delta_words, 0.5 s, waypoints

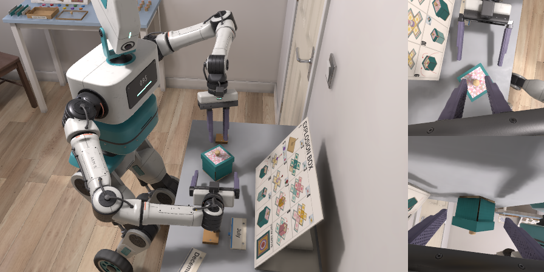R 34 989 941, 8 31 95, -100 0 8, 128. L 42 872 1012, 2 96 -27, -98 -4 -21, 40. Base. Camera 1046, -1 65 76, 100 1 0

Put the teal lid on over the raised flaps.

R left 2 up 12 near 38 tipaway 0 L up 8 tipaway 0 B500500500
